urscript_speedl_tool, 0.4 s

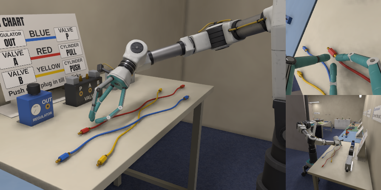R -153 354 819, -46 64 -62, 38 77 51, 13, tips 0 -15 198, 10 6 198, -10 6 198. Base. Camera 392, 0 31 95, 100 -1 0

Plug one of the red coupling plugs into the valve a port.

speedl(in_tool([0.003, 0.013, 0.060, 0.00, 0.00, 0.00]), a=5)
rq_move(226)
set_thumb([0.000, 0.002, 0.000])
set_index([0.000, -0.001, -0.001])
set_middle([0.000, -0.001, -0.001])
set_base([0.000, 0.000, 0.000])
